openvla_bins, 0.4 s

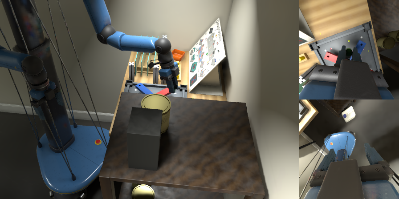R -422 43 1183, 10 78 62, -55 56 -62, 94. L 116 -53 1336, 26 83 50, -59 55 -60, 23. Base. Camera 1043, 2 -73 -69

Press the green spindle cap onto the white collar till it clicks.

128 128 128 128 128 128 255 71 131 156 128 128 128 36 128 128 128
